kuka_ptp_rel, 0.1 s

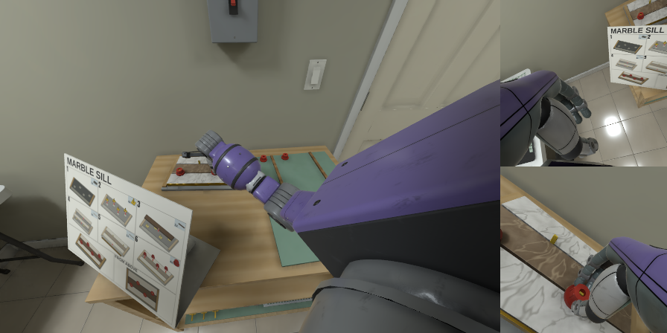R joints 54 24 -9 80 1 -82 45, 596 -368 45, 0 0 -100, 73 -68 0, 16, tips 14 31 124, 24 63 125, 7 61 125, -10 41 59. L joints 142 17 -62 14 67 -115 -31, 558 293 503, -37 21 -91, -79 44 42, 30, tips 15 -24 125, 23 -69 125, 6 -69 125, -10 -40 66. Torso joints 460. Base. Head -49 41. Camera 128 -62 535, 50 -56 -66, -75 -66 0

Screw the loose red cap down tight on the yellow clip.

R: PTP_REL {A1 3.78, A2 -3.34, A3 0.43, A4 -6.15, A5 -6.45, A6 -4.52, A7 9.67}
R: GRIP(1.1)
L: PTP_REL {A1 0.06, A2 -0.10, A3 -0.05, A4 -0.30, A5 -0.04, A6 0.08, A7 -0.18}
L: GRIP(29.7)
